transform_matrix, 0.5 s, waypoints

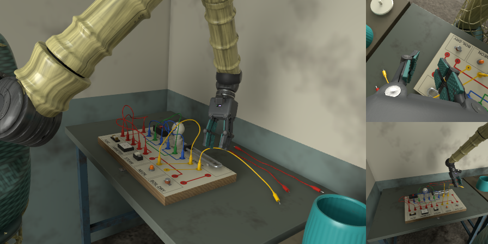R 550 -494 168, -49 -8 -87, 15 97 -18, 47. Base. Camera -362 -818 566, 85 42 -33, 46 -89 5
matrix: -0.857 0.148 -0.494 0.550 0.217 0.973 -0.084 -0.494 0.468 -0.179 -0.865 0.168; gripper: 0.047
base: 0.000 0.000 0.000

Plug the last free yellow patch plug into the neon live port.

matrix: -0.639 -0.463 -0.615 0.564 -0.043 0.819 -0.572 -0.630 0.768 -0.339 -0.543 0.151; gripper: 0.059
